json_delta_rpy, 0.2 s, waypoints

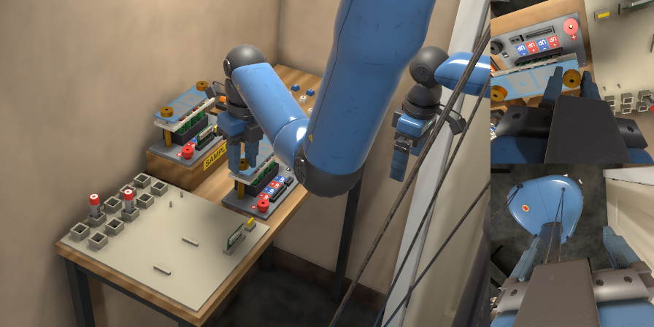R 151 -216 98, 0 0 -100, 0 -100 0, 94. L 420 0 102, 0 0 -100, 35 94 0, 30. Base. Camera -169 864 876, 45 -67 -60, -82 -58 3

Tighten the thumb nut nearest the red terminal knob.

{"right": {"position": {"x": 0.2, "y": 0.2, "z": -0.3}}, "left": {"position": {"x": 0.1, "y": -0.1, "z": 10.5}, "rotation": {"roll": 0.0, "pitch": 0.0, "yaw": 0.3}, "grip": 0.38}, "base": {"forward": -0.1, "left": 0.0, "turn_left": 0.0}}
